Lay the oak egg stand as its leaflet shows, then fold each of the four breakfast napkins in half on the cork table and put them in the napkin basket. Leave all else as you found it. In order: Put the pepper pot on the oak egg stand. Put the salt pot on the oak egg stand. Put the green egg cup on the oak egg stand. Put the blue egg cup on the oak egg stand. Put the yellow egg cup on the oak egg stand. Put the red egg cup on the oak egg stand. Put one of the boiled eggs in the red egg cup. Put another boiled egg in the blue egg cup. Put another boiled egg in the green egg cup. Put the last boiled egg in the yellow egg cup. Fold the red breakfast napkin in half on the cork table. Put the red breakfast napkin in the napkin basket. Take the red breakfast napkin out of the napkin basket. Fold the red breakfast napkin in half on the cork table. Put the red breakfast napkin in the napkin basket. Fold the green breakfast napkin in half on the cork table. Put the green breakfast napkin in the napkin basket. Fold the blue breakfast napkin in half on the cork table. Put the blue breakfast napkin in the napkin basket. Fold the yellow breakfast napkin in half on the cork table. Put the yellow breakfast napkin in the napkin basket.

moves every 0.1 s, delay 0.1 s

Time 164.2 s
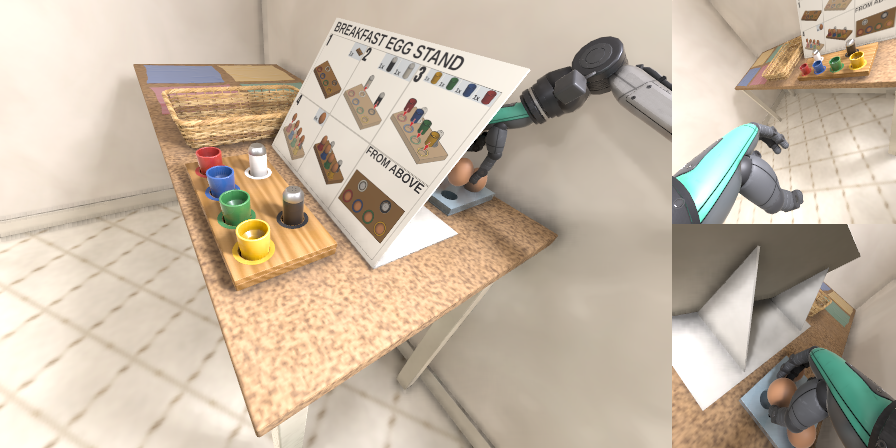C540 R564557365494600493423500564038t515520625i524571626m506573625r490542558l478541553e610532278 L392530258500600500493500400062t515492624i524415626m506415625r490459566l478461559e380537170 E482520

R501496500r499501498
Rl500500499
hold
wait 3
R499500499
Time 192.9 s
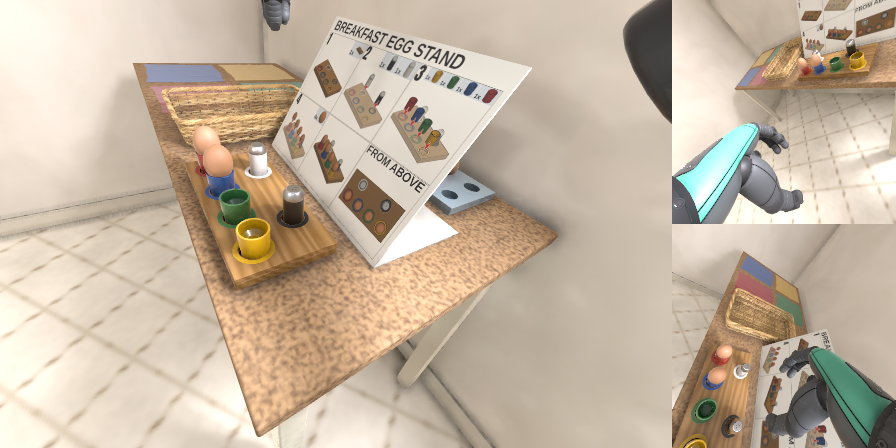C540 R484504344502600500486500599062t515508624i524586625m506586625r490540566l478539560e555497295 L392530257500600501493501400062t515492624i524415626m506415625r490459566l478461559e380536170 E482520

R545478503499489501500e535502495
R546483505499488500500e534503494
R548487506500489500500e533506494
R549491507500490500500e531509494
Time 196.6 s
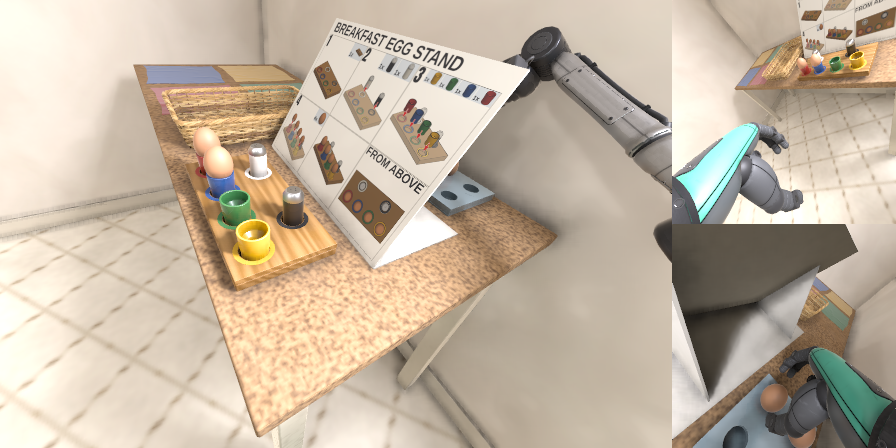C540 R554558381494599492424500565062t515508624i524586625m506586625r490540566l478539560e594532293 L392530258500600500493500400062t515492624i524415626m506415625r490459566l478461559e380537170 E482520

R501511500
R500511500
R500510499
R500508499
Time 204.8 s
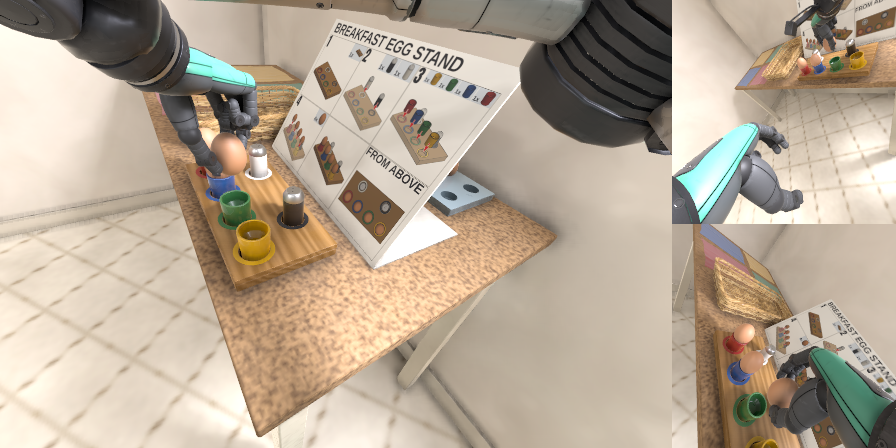C540 R466545333513598516520482596037t515520624i524571625m506573625r490543556l478541551e540500295 L392531258500600500493500400062t515492624i524415626m506415625r490459566l478461559e380537170 E482520

R500518500
R500509499
Rt502508499
hold
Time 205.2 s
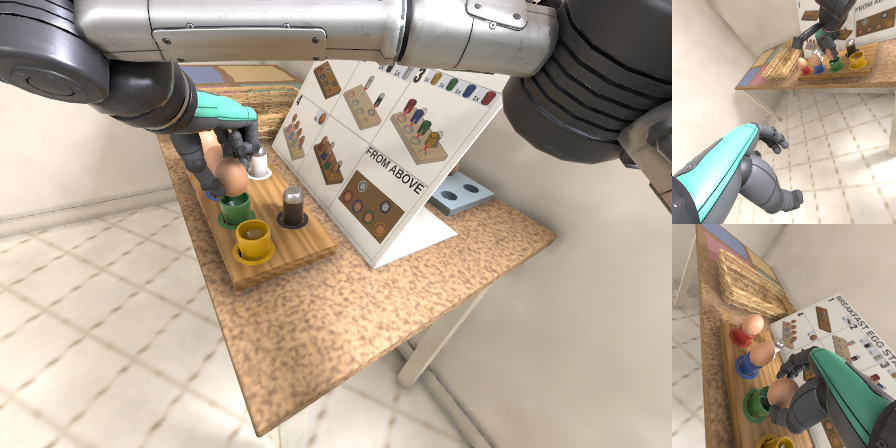C540 R466552333513598516520482596037t515520624i524571625m506573625r490543556l478541551e540503297 L392530258500600500493500400062t515492624i524415626m506415625r490459566l478461559e380537170 E482520

hold
hold
hold
R501499500t499509499
hold
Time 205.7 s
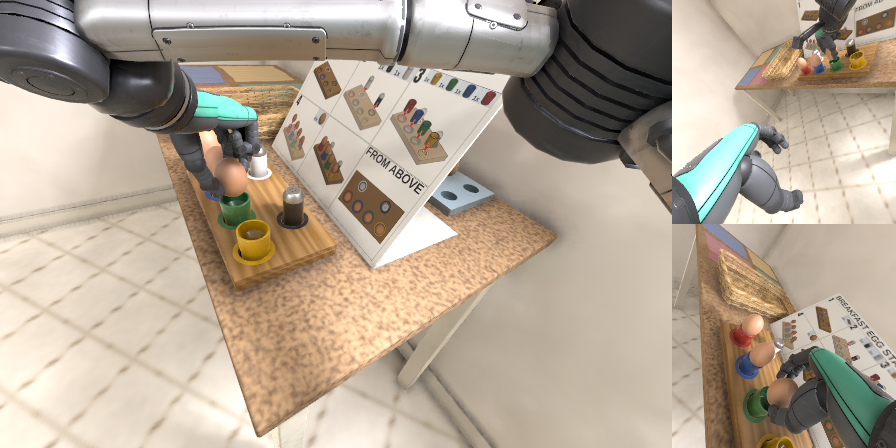C540 R466552333513598516520482596037t516519624i524571625m506573625r490543556l478541551e540503297 L392530258500600500493500400062t515492624i524415626m506415625r490459566l478461559e380537170 E482520

hold
R500499500
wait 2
R500500500
R500502500
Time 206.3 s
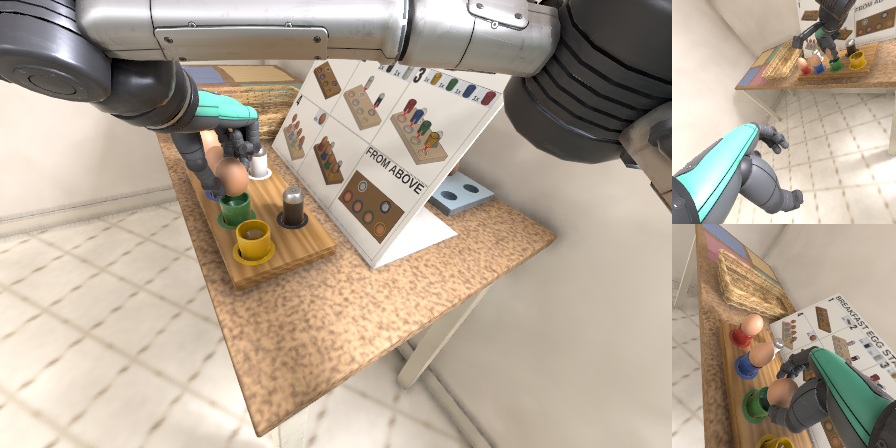C540 R466552333513598516520482596037t515519624i524571625m506573625r490543556l478541551e540503297 L392530258500600500493500400062t515492624i524415626m506415625r490459566l478461559e380537170 E482520

R500504499e499498499
R500505499
R500505499501500500500
R500506500
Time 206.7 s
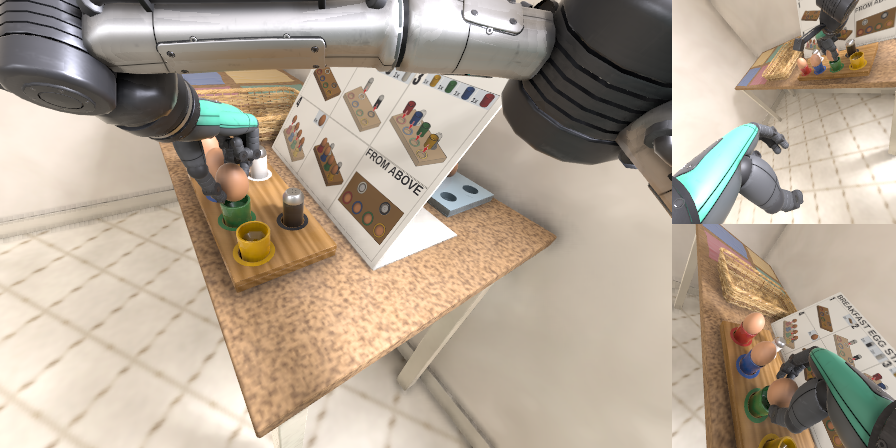C540 R466554333513598516520482596037t515519624i524571625m506573625r490543556l478541551e540503297 L392531258500600500493500400062t515492624i524415626m506415625r490459566l478461559e380537170 E482520

R500506500
R500505500
R500503499
R500502499
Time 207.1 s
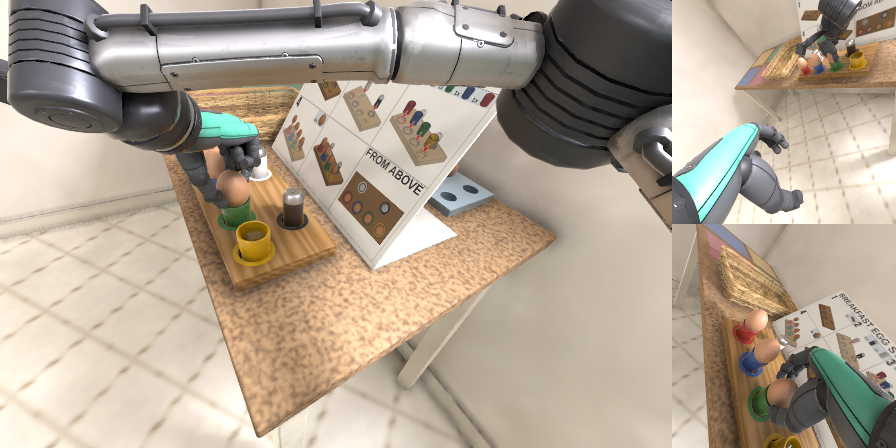C540 R466557333513598517520481596037t515519624i524571625m506573625r490543556l478541551e539505298 L392531258500600500493500400062t515492624i524415626m506415625r490459566l478461559e380537170 E482520

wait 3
Rt500504499i500498499m500497499
Rt500499500i500499500m500499500
R500499500i500501500m500501500
Rt500499500i500502500m500502500
Rt500498500i500503500m500503500
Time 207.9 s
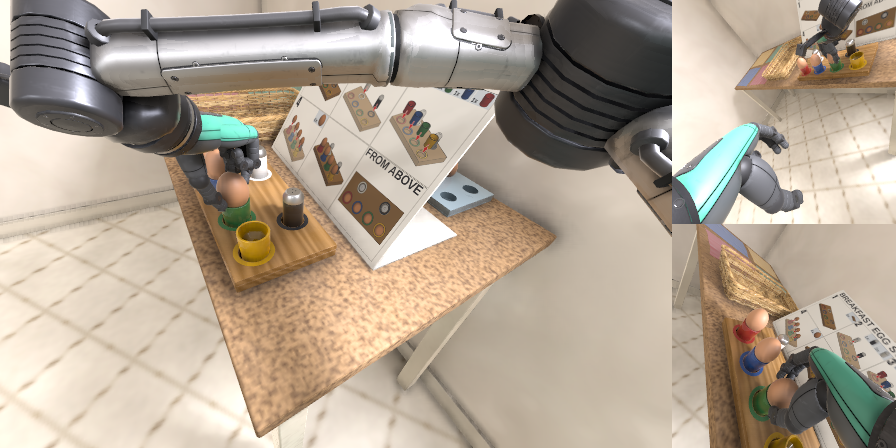C540 R466557333513598516520481596039t515518624i525571625m506574625r490543556l478541551e539505298 L392531258500600500493500400062t515492624i524415626m506415625r490459566l478461559e380537170 E482520

Rt500497500i500503500m500503500
Rt500492500i500510500m500508500r500498503l500500501
Ri499510500r500499503l501498505
Rt500495500r500498507l500499504
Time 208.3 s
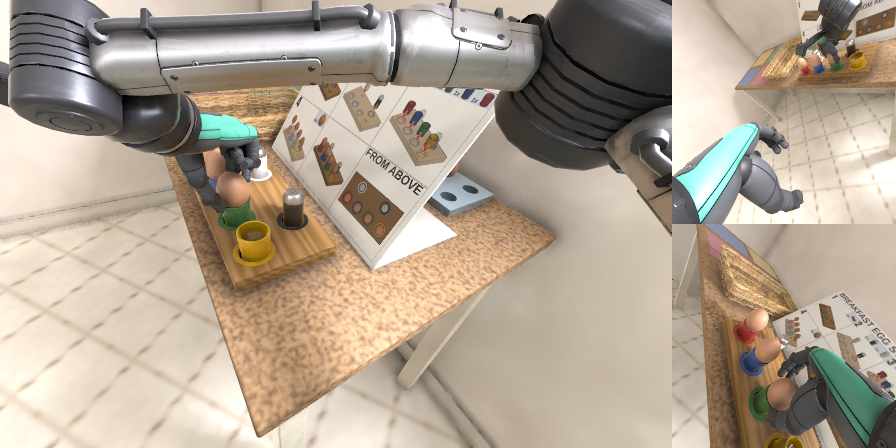C540 R466557333513598517520481596052t515513624i524579625m506580625r490542558l478541552e539505298 L392531258500600500493500400062t515492624i524415626m506415625r490459566l478461559e380537170 E482520

Rt500499500l501499503
Rr500500503l500500502
Rr500500502
Rr500500502l500500502
hold
Rl501500502
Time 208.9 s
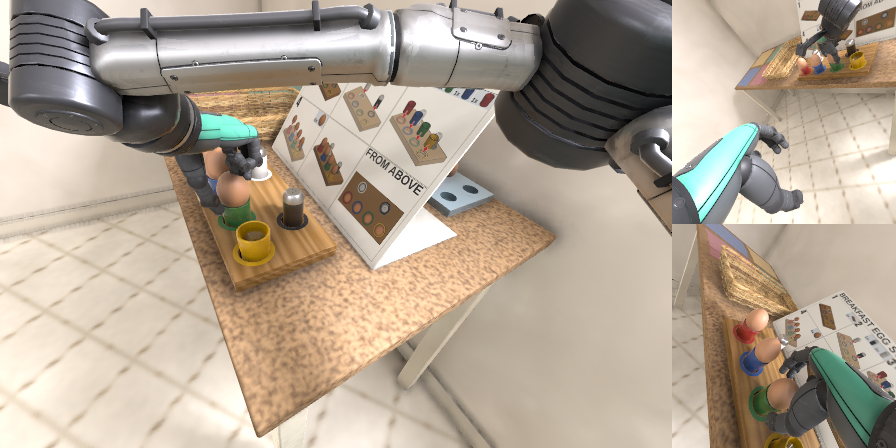C540 R466557333513598517520481596058t515510624i524583625m506583625r490541565l478540558e539505298 L392531258500600500493500400062t515492624i524415626m506415625r490459566l478461559e380537170 E482520

Rr500499501
hold
R501495500t500498500i500502500m500502500l500499501
R501487500
R501477500
R501468500
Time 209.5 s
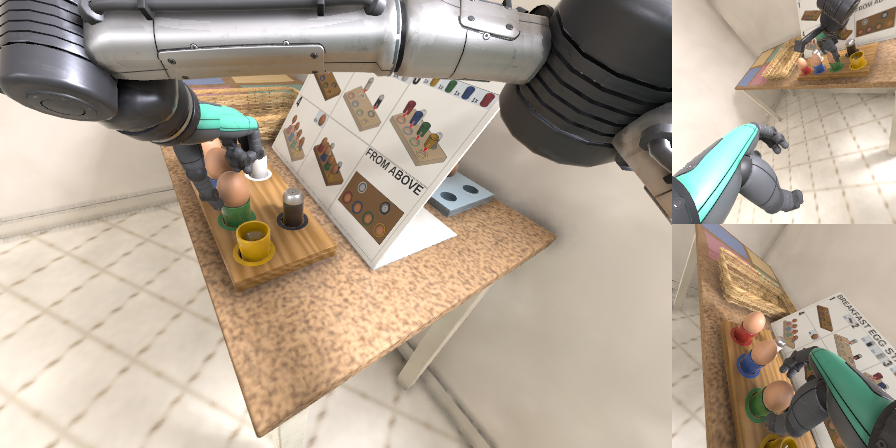C540 R466553333513598516520481596061t515509624i524585625m506585625r490540566l478539560e540504298 L392531258500600500493500400062t515492624i524415626m506415625r490459566l478461559e380537170 E482520

R503461501499499500500e505484492
R509458501498497501500e512482492
R514457503497494502500
R519457505495490503500
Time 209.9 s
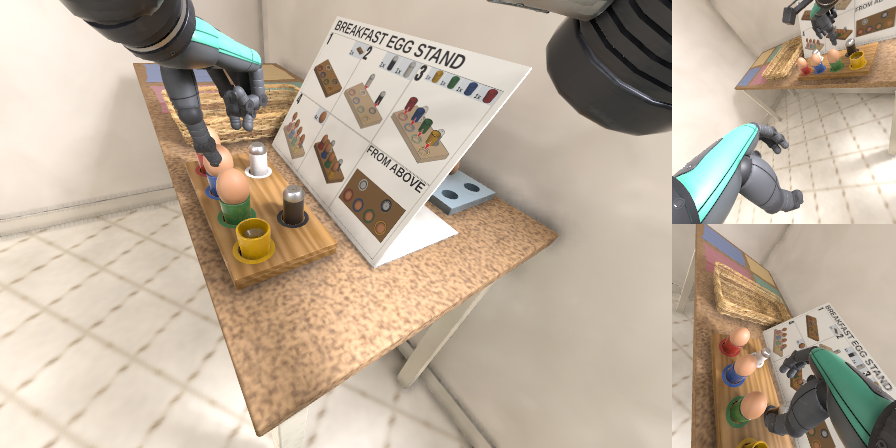C540 R468538333512598515518483597062t515509624i524585625m506585625r490540566l478539560e543497294 L392530257500600500493500400062t515492624i524415626m506415625r490459566l478461559e380536170 E482520

R522458505494488503500
R524457506494488503500
R526457507494488503500e529493494
R529459507494488503500
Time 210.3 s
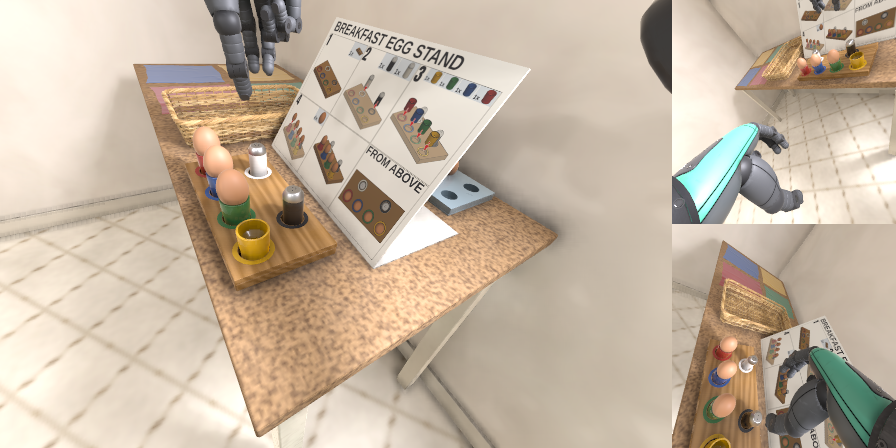C540 R478517336505600508501492600062t515509624i524585625m506585625r490540566l478539560e555494293 L392530257500600500493500400062t515492624i524415626m506415625r490459566l478461559e380537170 E482520

R533461508495488503500
R536466509495488503500
R540471510496488502500
R544477511498487501500e529503494
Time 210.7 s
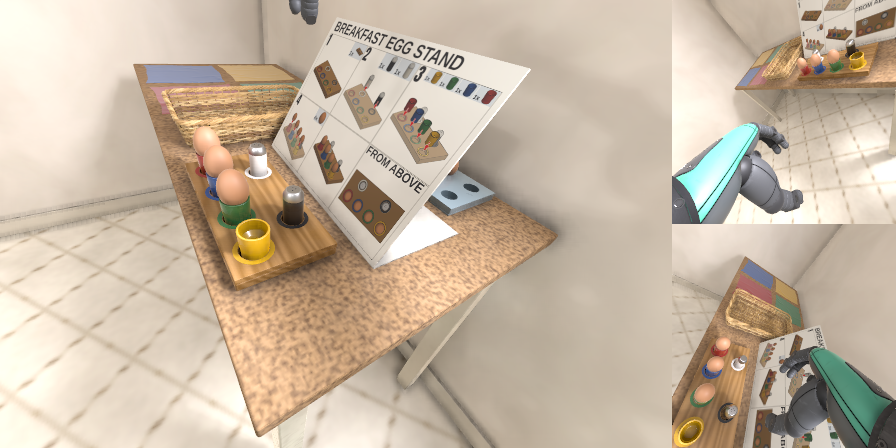C540 R490503338501600502485498599062t515509624i524585625m506585625r490540566l478539560e567493291 L392530257500600500493500400062t515492624i524415626m506415625r490459566l478461559e380537170 E482520

R546483512499488500500
R548487512500488500500
R548491512500489500500
R548492512500490500500
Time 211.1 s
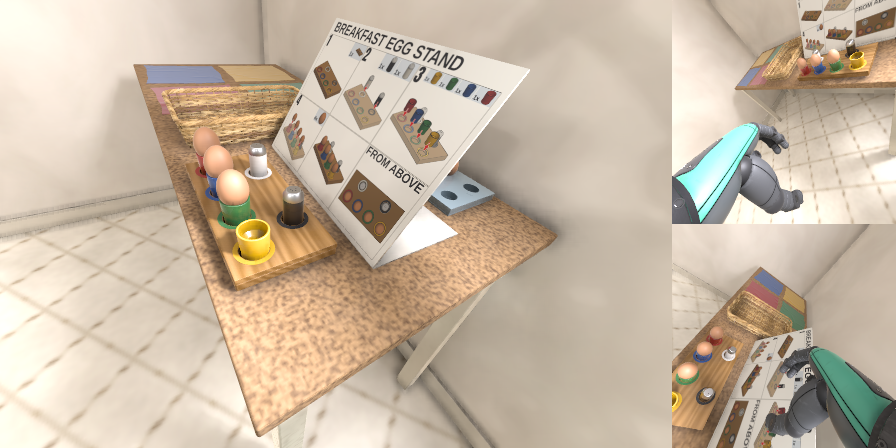C540 R513495344500600500465500594062t515509624i524585625m506585625r490540566l478539560e580497289 L392530258500600500493501400062t515492624i524415626m506415625r490459566l478461559e380537170 E482520

R548492512500489500500
R548492512500488500500e518506493
R548495514500489499500e515505493
R548499516500492499500e512505494
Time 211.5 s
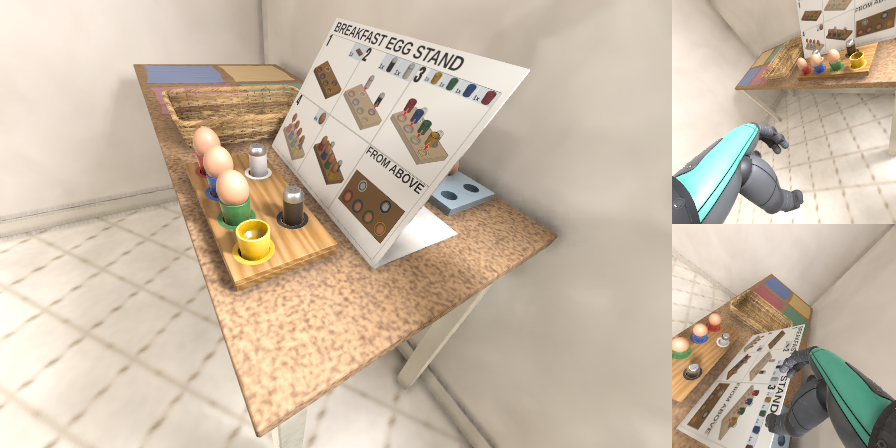C540 R531492348500600500451500587062t515509624i524585625m506585625r490540566l478539560e589501286 L392530258500600500493500400062t515492624i524415626m506415625r490459566l478461559e380537170 E482520

R547505518500496499500
R545509521501499498500
R542512522502501498500
R541515523502501498500
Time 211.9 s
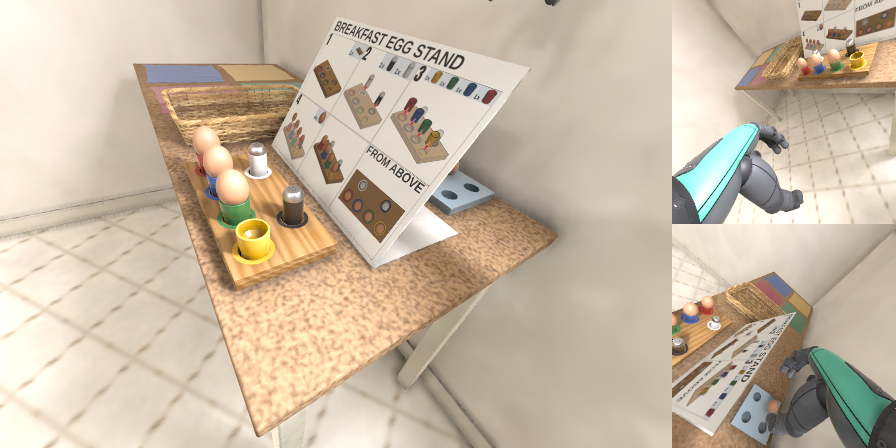C540 R554494357502600501445500584062t515509624i524585625m506585625r490540566l478539560e593503284 L392530257500600500493500400062t515492624i524415626m506415625r490459566l478461559e380537170 E482520

R538520524502501497500
R534525525502502497500
R527531526502502497500
R517537526502501497500e506513501
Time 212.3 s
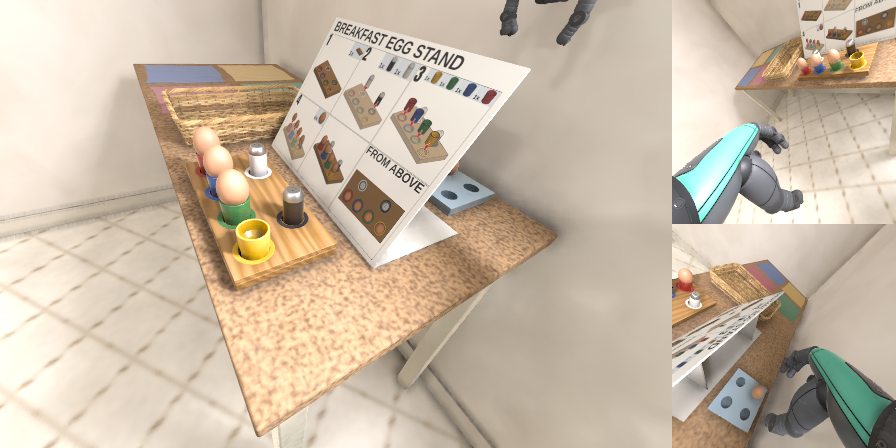C540 R570504368505600503447500585062t515509624i524585625m506585625r490540566l478539560e596508285 L392530257500600500493500400062t515492624i524415626m506415625r490459566l478461559e380537170 E482520

R508541525e505514501
R501543523502500498500e505516502
R497546522502500498500
R495545521502500498500
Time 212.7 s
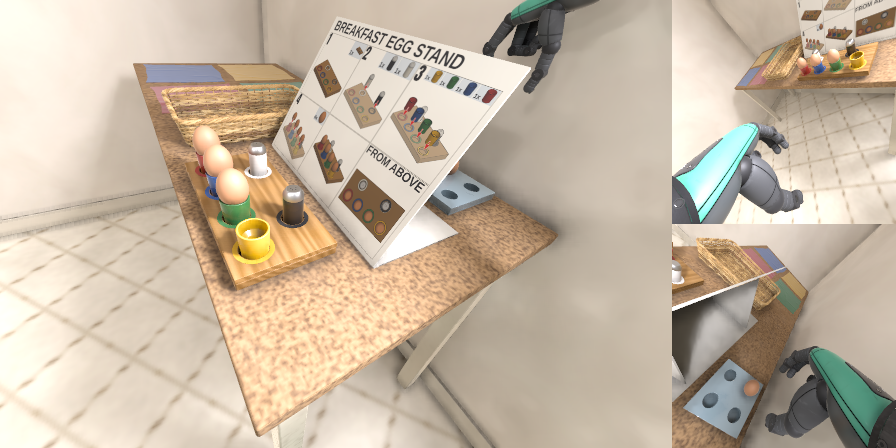C540 R573519378508600505447500585062t515509624i524585625m506585625r490540566l478539560e598514286 L392530257500600500493500400062t515492624i524415626m506415625r490459566l478461559e380536170 E482520

R495546519501500498500
R494546518501500498500
R495543515502500499500
R496538510e504511499
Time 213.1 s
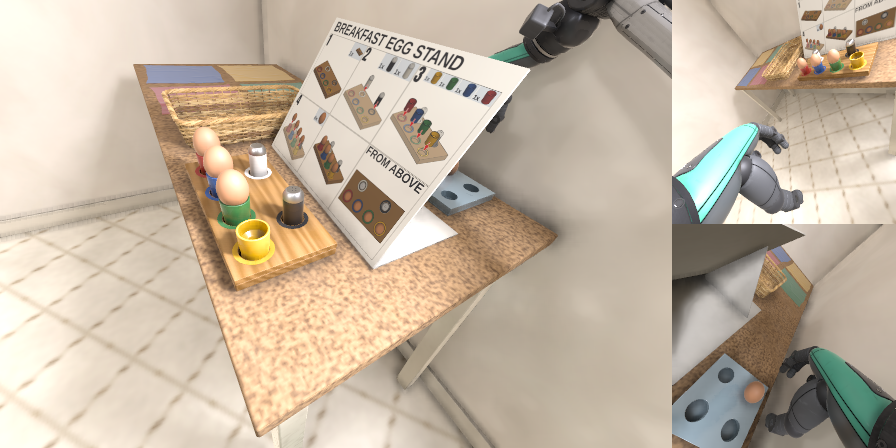C540 R571542387512599506447501585062t515509624i524585625m506585625r490540566l478539560e598521288 L392530258500600500493500400062t515492624i524415626m506415625r490459566l478461559e380537170 E482520

R498531505
R498523503
R499515502500500500500
hold
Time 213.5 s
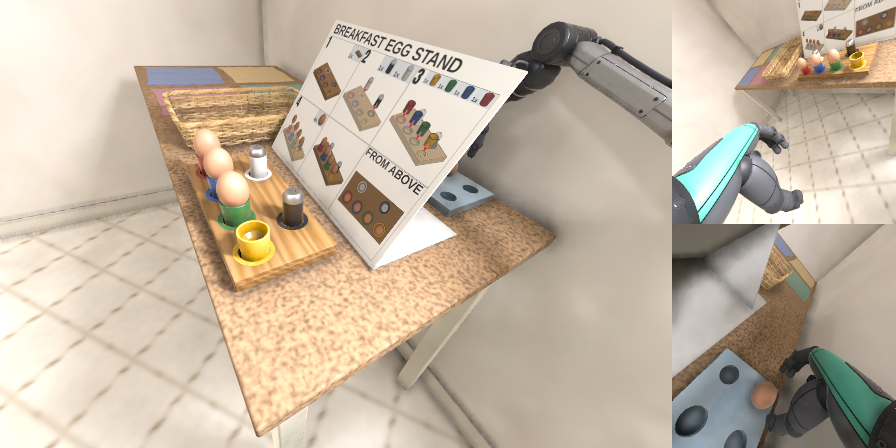C540 R570555390512599507447500585062t515509624i524585625m506585625r490540566l478539560e599526289 L392531258500600500493500400062t515492624i524415626m506415625r490459566l478461559e380537170 E482520

R500500500
hold
hold
R500502500
R500504500
